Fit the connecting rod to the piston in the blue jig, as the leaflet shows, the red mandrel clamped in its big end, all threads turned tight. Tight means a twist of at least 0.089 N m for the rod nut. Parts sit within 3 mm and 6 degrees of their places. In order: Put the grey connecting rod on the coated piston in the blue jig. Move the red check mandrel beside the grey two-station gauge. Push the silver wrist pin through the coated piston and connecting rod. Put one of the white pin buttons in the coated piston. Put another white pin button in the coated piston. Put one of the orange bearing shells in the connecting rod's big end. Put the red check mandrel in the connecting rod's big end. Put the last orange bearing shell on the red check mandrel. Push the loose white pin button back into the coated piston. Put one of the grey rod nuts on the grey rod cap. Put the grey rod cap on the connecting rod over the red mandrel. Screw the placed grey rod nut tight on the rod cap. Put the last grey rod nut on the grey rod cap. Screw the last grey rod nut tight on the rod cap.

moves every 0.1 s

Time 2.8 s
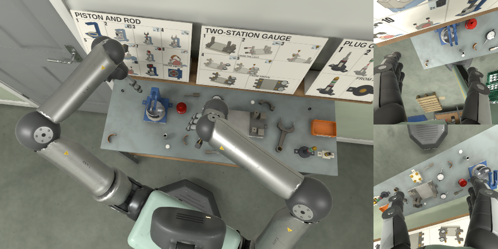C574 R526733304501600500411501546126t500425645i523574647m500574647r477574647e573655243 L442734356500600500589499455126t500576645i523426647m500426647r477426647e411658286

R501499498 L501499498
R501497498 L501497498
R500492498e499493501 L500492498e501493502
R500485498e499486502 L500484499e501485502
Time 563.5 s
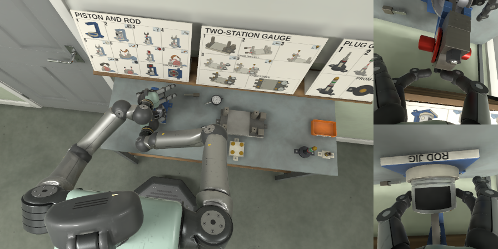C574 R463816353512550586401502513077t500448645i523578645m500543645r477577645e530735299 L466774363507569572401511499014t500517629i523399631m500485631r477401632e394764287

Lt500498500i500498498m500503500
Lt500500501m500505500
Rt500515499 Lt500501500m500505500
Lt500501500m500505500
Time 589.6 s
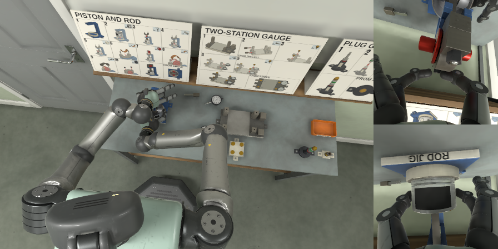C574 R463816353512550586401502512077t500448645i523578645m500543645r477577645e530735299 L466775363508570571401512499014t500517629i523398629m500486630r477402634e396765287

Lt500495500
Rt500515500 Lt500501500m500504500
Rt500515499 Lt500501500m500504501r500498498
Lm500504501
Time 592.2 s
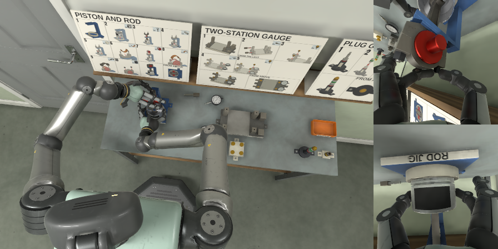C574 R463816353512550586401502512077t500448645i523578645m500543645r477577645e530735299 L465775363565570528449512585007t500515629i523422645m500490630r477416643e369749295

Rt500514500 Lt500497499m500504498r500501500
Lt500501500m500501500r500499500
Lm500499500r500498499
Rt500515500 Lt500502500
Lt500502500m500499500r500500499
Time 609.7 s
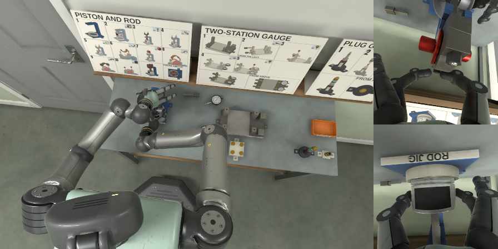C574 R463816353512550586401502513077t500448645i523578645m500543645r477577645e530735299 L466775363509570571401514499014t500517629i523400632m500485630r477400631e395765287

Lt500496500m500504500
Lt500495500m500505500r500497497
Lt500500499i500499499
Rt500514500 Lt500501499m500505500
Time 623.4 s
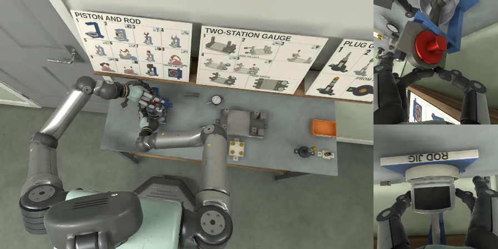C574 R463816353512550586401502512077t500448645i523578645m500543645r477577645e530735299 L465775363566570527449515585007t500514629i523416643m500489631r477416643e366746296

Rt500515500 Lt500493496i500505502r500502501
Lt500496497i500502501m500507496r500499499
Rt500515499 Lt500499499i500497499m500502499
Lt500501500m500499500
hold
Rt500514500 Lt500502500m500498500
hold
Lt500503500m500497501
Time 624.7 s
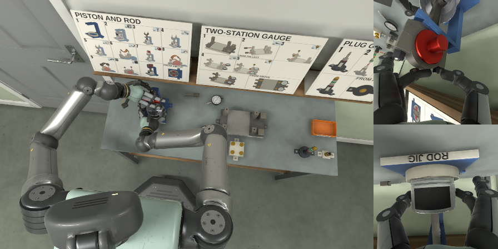C574 R463816353512550586401502513077t500448645i523578645m500543645r477577645e530735299 L465775364564570532443515581015t500518629i523416643m500485631r477416642e366746296

L503500496501461500500
L504499495501454500500t500499500i500495497r500495498e523524490
Rt500515499 L504499497500454500500t500499501m500501500e540524497
L505498498501454500500e561528497
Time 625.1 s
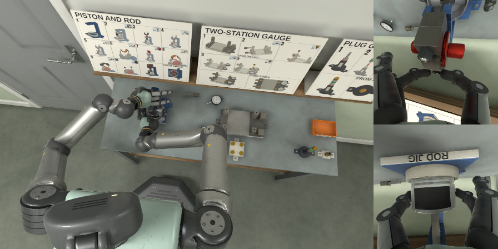C574 R463815353512550586401502513077t500448645i523578645m500543645r477577645e530735299 L466775363536570561408516536016t500517629i523414641m500484631r477412640e375755292

L504498498502459500500e569529489
Rt500514500 L503498497501476501500i500497498r500498498e544519490
Li500495496r500495496
hold
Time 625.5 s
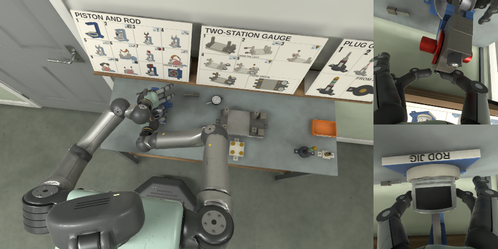C574 R464816353512550586401502513077t500448645i523578645m500543645r477577645e530735299 L466775363510570571401515499014t500517630i523409638m500485631r477409638e394764287

Rt500515500 Lt500500499
Li500498499
hold
hold
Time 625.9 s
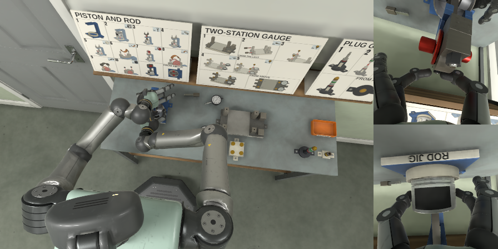C574 R463816353512550586401502513077t500448645i523578645m500543645r477577645e530735299 L466775363510570571401515499014t500517629i523406636m500485631r477406636e394764288

hold
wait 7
L500498499t500499500i500491493m500501500r500491493
Lt500496500m500505500
L500498498500499500500t500495500
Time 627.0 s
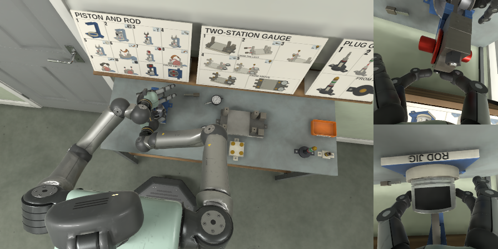C574 R463816353512550586401502513077t500448645i523578645m500543645r477577645e530735299 L466775363510570571401515499011t500516629i523399631m500487631r477399630e394764288

Lm500505500
L501499499t500501500m500506500
L501499499500503500500t500499499m500502499
L500499500500515500500t500497497i500501501m500505496r500502501
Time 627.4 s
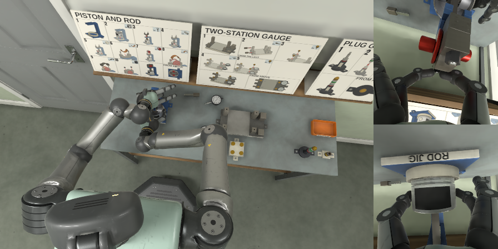C574 R463816353512550586401502513077t500448645i523578645m500543645r477577645e530735299 L466775363513570570401515503008t500516630i523398630m500491631r477397629e394764287

Rt500515499 L498500500500527500500i500503503r500504503
L496500500500533500500t500494497i500505504m500505497r500505504
Rt500514499 L497500500499535500500i500505504r500506505
L498499501499536500500i500505504m500507497r500506505
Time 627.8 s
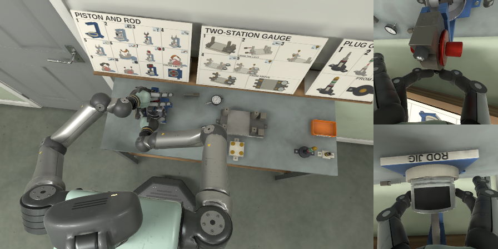C574 R463816353512550586401502513077t500448645i523578645m500543645r477577645e530735299 L466775363544570556414514549008t500515629i523403634m500489630r477403634e372753293

L499500501500536499500t500494497i500506505m500509496r500506505
Rt500515500 L499500502500535499500i500507505r500507505
L500500502500532500500t500493497m500510495r500506504
L500500501500521500500
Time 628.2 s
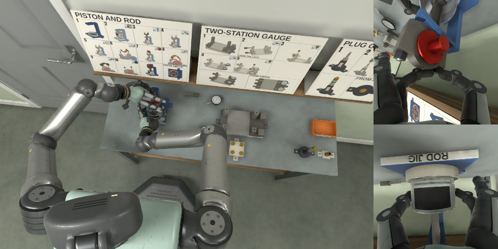C574 R463816353512550586401502512077t500448645i523578645m500543645r477577645e530735299 L465775363565570529447515583008t500514629i523410639m500489631r477411639e365746296

Li500505503m500511494r500505503
Lt500493496i500505503r500505503
Li500506503r500505503
hold
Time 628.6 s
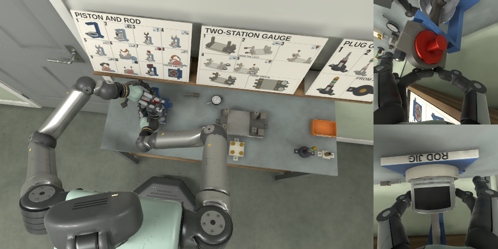C574 R463816353512550586401502513077t500448645i523578645m500543645r477577645e530735299 L465775363566570527449515585007t500514629i523416643m500489631r477416643e365745297

Li500504502r500503501
Li500505502r500502501
hold
Lt500495497i500503501m500509496r500502501
Lt500498499i500499500m500504499r500501500
Lt500501500i500497499m500500501r500500499
Li500497499m500499500r500499499
Lt500502500
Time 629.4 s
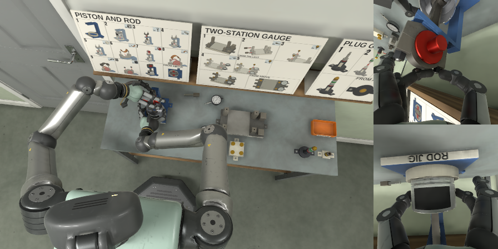C574 R463816353512550586401502513077t500448645i523578645m500543645r477577645e530735299 L465775363566570527449515585009t500515629i523418644m500489631r477419643e365745297

Lm500498500r500499500
Lt500503500m500497500
Lt500502500m500497501
Lt500501500m500497501
Lm500497501
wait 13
Lm500499501
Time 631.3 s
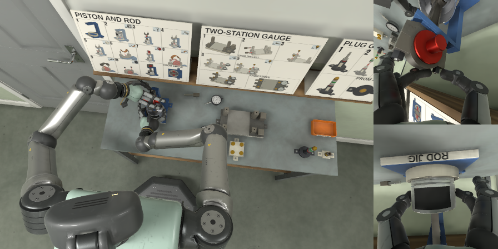C574 R463816353512550586401502513077t500448645i523578645m500543645r477577645e530735299 L465775363566570527449515585014t500517629i523418643m500485631r477418643e365745297

hold
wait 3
L502500498500481500500
L504500497500462500500
Rt500514500 L505499495500455500500m500501500
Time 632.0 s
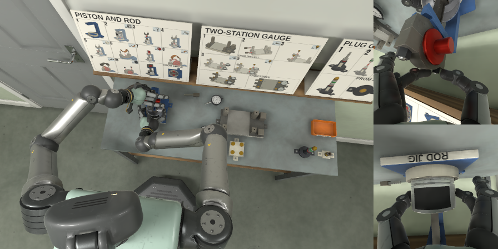C574 R463816353512550586401502513077t500448645i523578645m500543645r477577645e530735299 L465775364556570544428515568015t500517629i523418643m500485631r477418643e366748294

Rt500515499 L505499496500453500500
L505499498501456500500m500501499e554526500
L505497499502459500500e570535488
Rt500514500 L504497498501470500500e558529484
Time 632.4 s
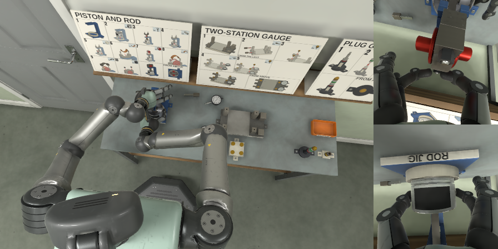C574 R463816353512550586401502512077t500448645i523578645m500543645r477577645e530735299 L466775364515570570401516506014t500517629i523418643m500486631r477418643e387760291

L502498497500486500500i500496498m500499500r500496498
hold
Rt500515499
hold
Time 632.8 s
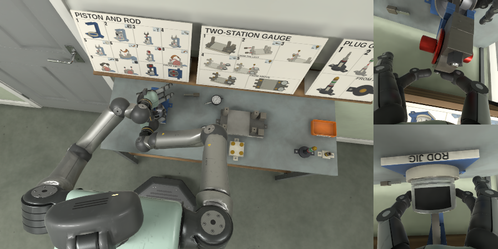C574 R463816353512550586401502513077t500448645i523578645m500543645r477577645e530735299 L466775364511570571401516499015t500518629i523414642m500485631r477414642e394764288

hold
Rt500514500 Lt500499500
hold
hold
Rt500515500 Lt500499499
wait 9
L500499497i500483487m500501500r500484489
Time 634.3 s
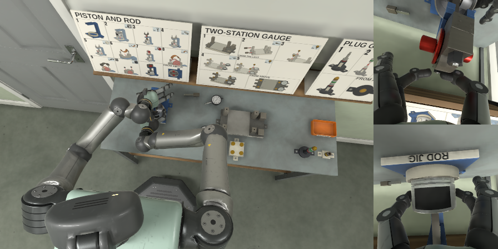C574 R463816353512550586401502513077t500448645i523578645m500543645r477577645e530735299 L466775364511570571401516499014t500517629i523414642m500485631r477414641e394764288

Lm500505500r500483488
Lt500501500
Li500494495m500505500
Rt500515499 Lm500505500
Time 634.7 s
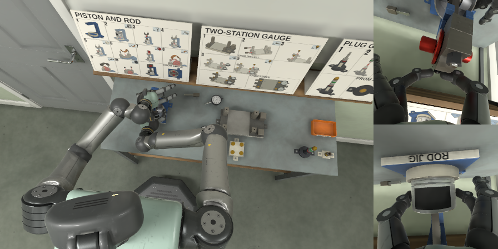C574 R463816353512550586401502513077t500448645i523578645m500543645r477577645e530735299 L466775363511570571401516499010t500517629i523398630m500489631r477398630e394764288

Lm500505500
Lm500502500
Rt500514500 Lt500496499i500502502m500505497r500502502
Li500504503r500503503
L499499499500501501500t500495498i500505504m500506496
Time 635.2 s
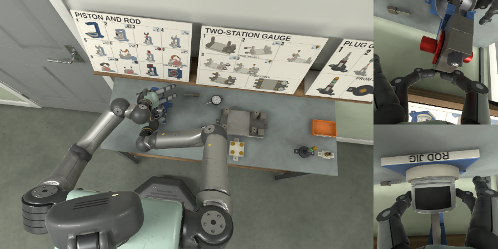C574 R463816353512550586401502513077t500448645i523578645m500543645r477577645e530735299 L466775363511570571401516499008t500517629i523399630m500492631r477399630e394764288

Rt500515499 L499499499500507501500i500505504
L499499499500514500500t500495498m500507496r500502502
L498499499500518500500i500503503m500508496
Rt500514500 L498500499500519500500t500494497i500504503m500509495r500502502e457475515
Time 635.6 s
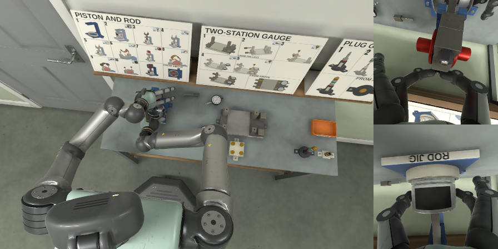C574 R463816353512550586401502513077t500448645i523578645m500543645r477577645e530735299 L466775363522570568402515516007t500516629i523403634m500491631r477401633e385760290

L498500500500519500500
L499500500500518500500t500494497i500503502m500511494r500502501
Rt500515500 L499500500500511500500t500493496i500502502
Rt500515499 Li500502502m500512493r500501500
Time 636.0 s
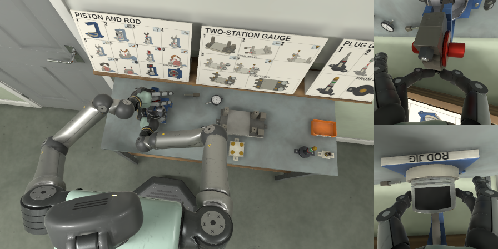C574 R463816353512550586401502513077t500448645i523578645m500543645r477577645e530735299 L466775363537570562409515538007t500516629i523407637m500491631r477405635e373753293

hold
Lt500492496i500500499m500514492r500498498
hold
Rt500514500 Lt500493496i500499499m500511493r500497498
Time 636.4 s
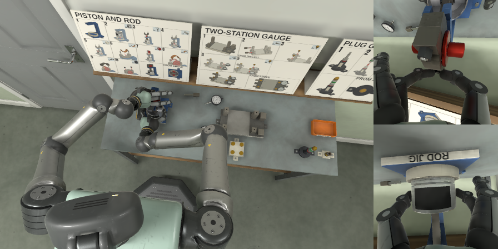C574 R463816353512550586401502512077t500448645i523578645m500543645r477577645e530735299 L466775363537570561409515539007t500516629i523409638m500491631r477410639e372753293

Lt500498499i500500501m500504498r500498499
Lt500501500m500499500r500499499
Rt500515500
Lt500502500m500499500
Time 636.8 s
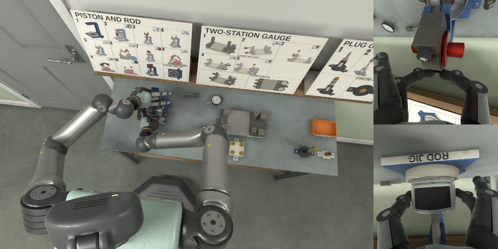C574 R463816353512550586401502513077t500448645i523578645m500543645r477577645e530735299 L466775363537570561409515539009t500516629i523408638m500490631r477409638e372753293

L501499499t500502500m500499500
Lt500504500m500497500
Lt500502500m500497500
Lt500501500
Lt500498500i500495496m500497500r500496497
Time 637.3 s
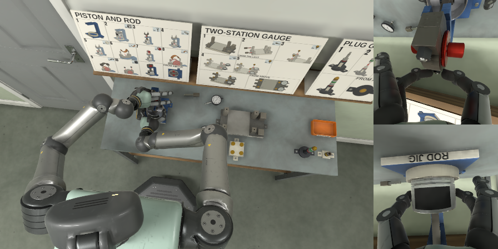C574 R463816353512550586401502513077t500448645i523578645m500543645r477577645e530735299 L466775363537570561409515539014t500519629i523409638m500488631r477409638e373753293

Li500494495r500492494
Li500491493r500491493
Li500492494r500493494
Lt500499500r500495496
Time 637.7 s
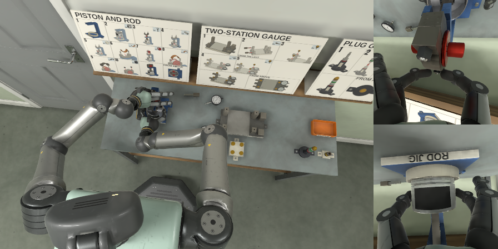C574 R463816353512550586401502513077t500448645i523578645m500543645r477577645e530735299 L466775363537570561409515539015t500517629i523400632m500485631r477400632e373753293

hold
Li500498498
hold
hold
Li500497497
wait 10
L501499499495498502500e512493514
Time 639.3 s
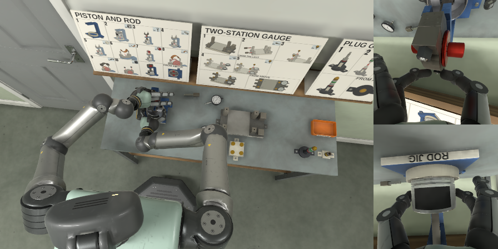C574 R463816353512550586401502513077t500448645i523578645m500543645r477577645e530735299 L466775363537571560409515538014t500517629i523400631m500485631r477397629e373753293

L502498500491495504500e524483528
L504497500490494506500e519463541
L503497500490494506500e508440548
Rt500515499 L500498501489492507500e506423549
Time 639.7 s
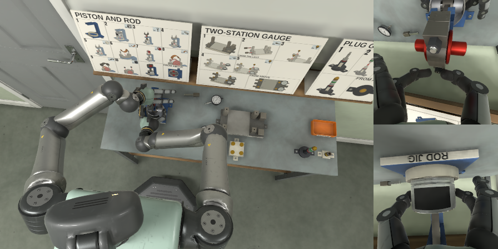C574 R463816353512550586401502513077t500448645i523578645m500543645r477577645e530735299 L467775363528580553406513530015t500518629i523400631m500485631r477397629e379738308

L498498501486491507500e514422541
L498498502484490507500e521431530
Rt500514500 L499497501485491506500e524446520
L499497500492495504500
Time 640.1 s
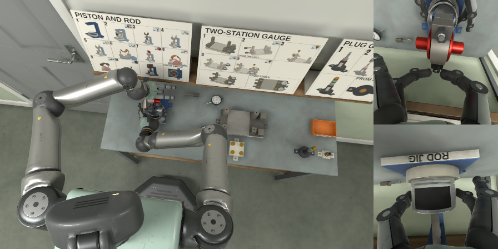C574 R463816353512550586401502513077t500448645i523578645m500543645r477577645e530735299 L466775364512592537401508513014t500517629i523400631m500485631r477397629e386709322

hold
Rt500515499 L499499498499500500500
L500499499
hold
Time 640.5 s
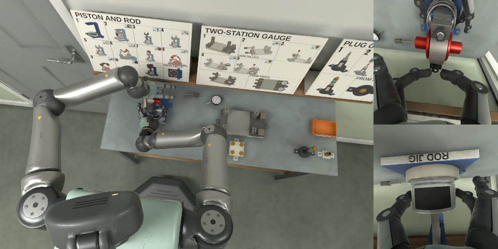C574 R463816353512550586401502513077t500448645i523578645m500543645r477577645e530735299 L465775364512593536401507513014t500517629i523400631m500485631r477397629e387707322

Rt500514500
hold
hold
Rt500515499
hold
hold
Rt500514500
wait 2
Rt500515500
Lt500497500i500498498m500503500
L501500497t500495500m500505500e500495501
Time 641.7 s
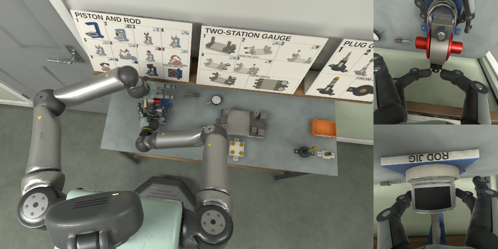C574 R463816353512550586401502513077t500448645i523578645m500543645r477577645e530735299 L466775364512593536401507513014t500517629i523400631m500485631r477397629e387708322

L502500496e499494501
Lt500496500m500505500e502496501
Rt500515499 Lt500499499m500503498
Rt500514499 Lt500498497i500498499m500505496r500502501
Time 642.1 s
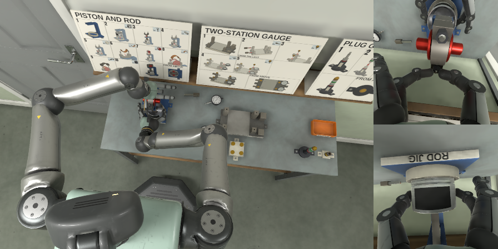C574 R463816353512550586401502513077t500448645i523578645m500543645r477577645e530735299 L466775363512593536401507513008t500514630i523401632m500488632r477397629e387705323

Rt500515499 Lt500496497i500499499m500507496r500503502
Li500501500r500503503
Lt500495498i500502502r500504504
Rt500514500 Li500505504m500508496r500505504
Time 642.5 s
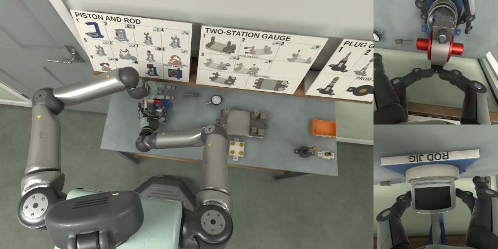C574 R463816353512550586401502512077t500448645i523578645m500543645r477577645e530735299 L466775363512593536401507513008t500514629i523401632m500489631r477400631e387705323

L500499499501503500500t500494497i500505504r500503503
L500499499501509500500i500503502m500509495e491494499
Rt500515500 L500500499500515500500t500493496i500503502m500510494r500502501e488487499
L500500499500518500500i500503502m500511494r500502501e486487498
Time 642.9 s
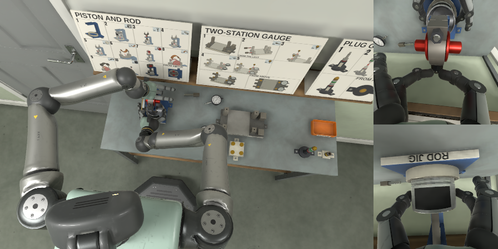C574 R463816353512550586401502513077t500448645i523578645m500543645r477577645e530735299 L466775363516592535404507525007t500514629i523405636m500489631r477404635e384702322

L500500499500518500500e488486498
L500500499499518500500t500492496i500504502m500512493r500504503
L500500499499518500500e489496497
Re500500500 L500500500500518500500t500491495i500503502m500514492r500505503
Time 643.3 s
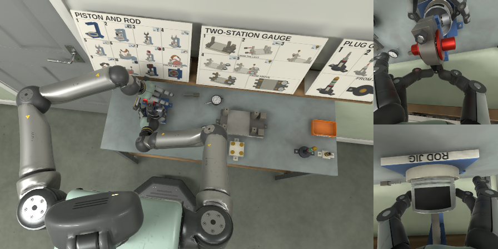C574 R463816353512550586401502513077t500448645i523578645m500543645r477577645e530735298 L466775363525593528414508551007t500514629i523410638m500489631r477408637e379698321

Rt500515499 L500500500500514500500e493500498
Rt500514499 L500500499500507500500i500502502m500515491r500503501
L500500499500502500500t500490494i500503502m500516490r500502501
hold
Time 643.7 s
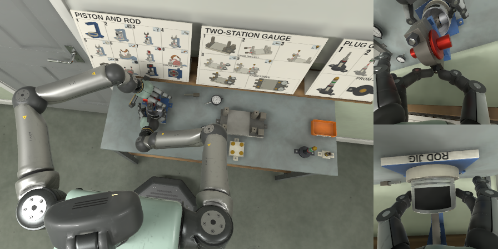C574 R463816353512550586401502513077t500448645i523578645m500543645r477577645e530735299 L466775363529592525422508562007t500514629i523412640m500489631r477412640e377698321

Rt500515500 Lt500489493i500503501m500518488r500502502
hold
Lt500494496m500511494r500501501
Lt500499500i500498499m500501500r500500499
Lt500501500m500499500r500499499
hold
Lt500502500m500498500
Lt500502500
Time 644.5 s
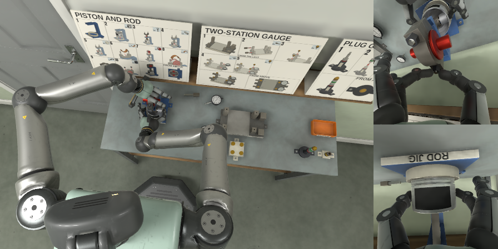C574 R463816353512550586401502513077t500448645i523578645m500543645r477577645e530735299 L466775363529592525422508562009t500515629i523413640m500488631r477413640e377698321

L501499499t500503500m500497500
Lm500497500
Li500498499r500498499
Li500492495m500499500r500492495
Li500490493r500489492
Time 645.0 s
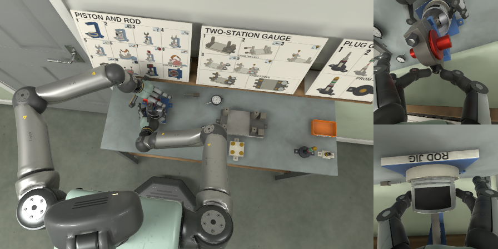C574 R463816353512550586401502513077t500448645i523578645m500543645r477577645e530735299 L466775363529592525422508562014t500517629i523412640m500485631r477412640e377698321

Li500489492r500489492
Li500492494r500492494
Li500494495r500495496
hold
